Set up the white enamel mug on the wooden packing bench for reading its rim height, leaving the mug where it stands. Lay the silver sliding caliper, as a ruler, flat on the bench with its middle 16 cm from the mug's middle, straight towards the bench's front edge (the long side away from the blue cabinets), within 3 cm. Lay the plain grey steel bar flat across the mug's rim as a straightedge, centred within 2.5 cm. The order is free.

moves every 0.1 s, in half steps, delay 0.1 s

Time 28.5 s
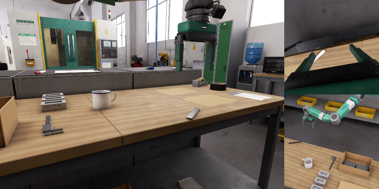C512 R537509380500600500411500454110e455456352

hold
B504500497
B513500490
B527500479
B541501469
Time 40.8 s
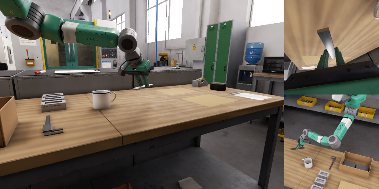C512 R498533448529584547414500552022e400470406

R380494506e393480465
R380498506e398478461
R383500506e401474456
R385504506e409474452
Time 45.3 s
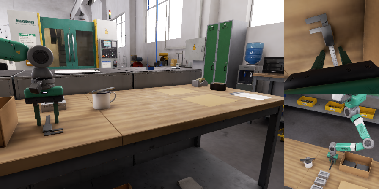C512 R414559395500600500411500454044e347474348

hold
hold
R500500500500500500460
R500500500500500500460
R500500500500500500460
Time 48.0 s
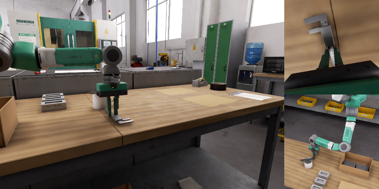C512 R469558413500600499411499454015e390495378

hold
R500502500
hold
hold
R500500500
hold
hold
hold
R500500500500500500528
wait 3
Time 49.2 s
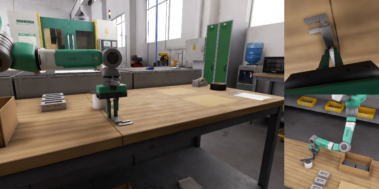C512 R468559413500600500411499454015e390496378

hold
hold
hold
hold
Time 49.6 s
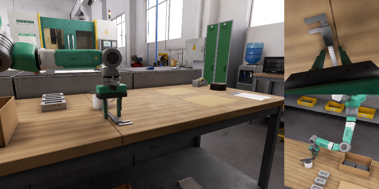C512 R468559413500600500411499454043e390496378

R500494500
R500480500502500499500
R500460500
R500436500
R500420500
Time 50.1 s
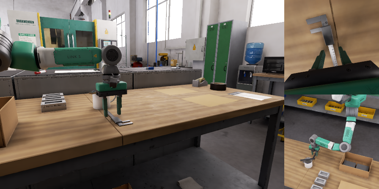C512 R468554413500600500411500454043e389495379

R500416500e495482522
R499422498e494476528
R500438500e492466535
R500460500e492466532
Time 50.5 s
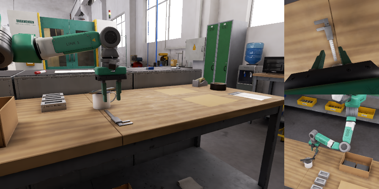C512 R468538413500600501411501454043e388490384

R500480500e495478522
R500494500
hold
hold
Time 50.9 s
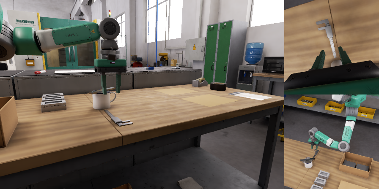C512 R468535413500600500411500454043e387487386

hold
hold
hold
hold
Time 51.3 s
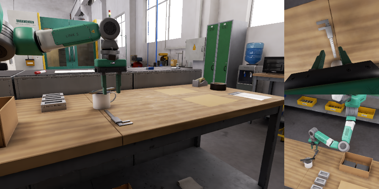C512 R468535413500600500411500454043e387487386

hold
hold
hold
hold
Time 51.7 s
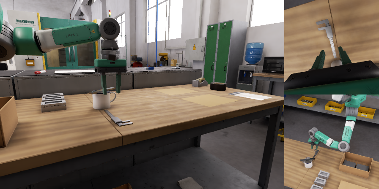C512 R468535413500600500411500454043e387487386

done
